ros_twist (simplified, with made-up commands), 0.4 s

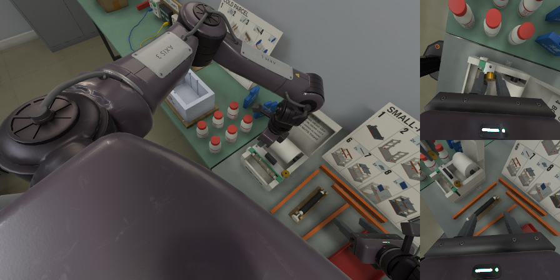R 417 -219 174, 49 42 -76, 64 -77 -1, 61. L 495 125 142, 1 16 -99, 100 2 1, 25. Base. Camera 105 42 767, 36 33 -87, 67 -75 0

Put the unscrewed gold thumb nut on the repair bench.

right_twist: {linear: {x: 0.000, y: 0.000, z: 0.000}, angular: {x: 0.00, y: 0.00, z: 0.00}}
right_gripper: {position: 0.061}
left_twist: {linear: {x: -0.101, y: -0.063, z: 0.030}, angular: {x: -0.57, y: -0.17, z: 0.22}}
left_gripper: {position: 0.000}
cmd_vel: {linear: {x: 0.000, y: 0.000}, angular: {z: 0.000}}
